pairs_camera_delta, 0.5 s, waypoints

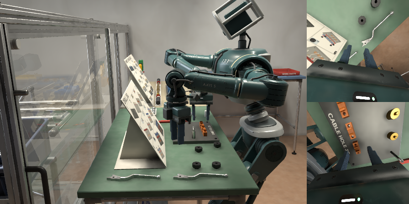R 236 79 1437, 3 97 23, -99 1 10, 56. L 83 126 994, 4 97 24, 40 21 -89, 38. Base. Camera 493, -4 -97 -24

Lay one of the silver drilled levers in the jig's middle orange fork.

R: position x=-52 y=-70 z=+67 rotation rx=+0.7 ry=+13.9 rz=+3.1 | L: position x=-62 y=+25 z=-63 rotation rx=-2.6 ry=-46.2 rz=-11.3 | base forward=+0 left=+0 turn_left=+0.0
